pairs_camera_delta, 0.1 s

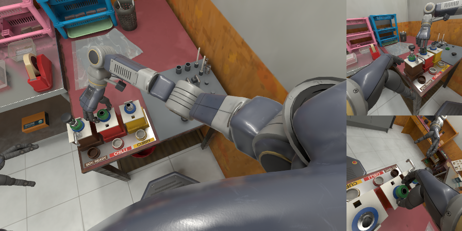R -284 -8 677, 1 44 90, -64 69 -33, 48, tips 15 15 125, 24 79 126, 6 78 126, -10 40 66, -21 39 59. L -463 163 555, 55 11 83, 8 98 -18, 96, tips 15 12 123, 21 -106 124, 4 -106 125, -13 -107 122, -28 -104 102. Base. Head -22 64. Camera 763, 0 -44 -90

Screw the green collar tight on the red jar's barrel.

R: position x=+0 y=+0 z=+1 rotation rx=+0.0 ry=-3.6 rz=-7.7 grip=-11 thumb thumb_x=+0 thumb_y=+6 thumb_z=+0 index index_x=+0 index_y=-6 index_z=+0 middle middle_x=+0 middle_y=-6 middle_z=+0 ring ring_x=+0 ring_y=+0 ring_z=+1 little little_x=+0 little_y=+0 little_z=+0 | L: position x=+0 y=+0 z=+0 | base forward=+0 left=+0 turn_left=+0.0
